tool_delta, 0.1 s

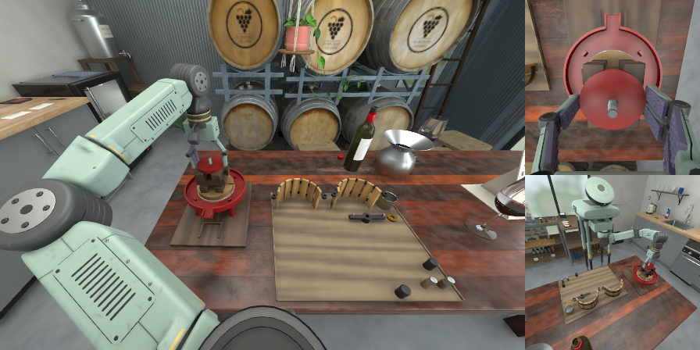R -175 344 476, 0 100 0, -100 0 3, 87. Base. Head 0 40. Camera 554, 0 64 77, 100 0 0

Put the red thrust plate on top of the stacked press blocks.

R500500500500500500515
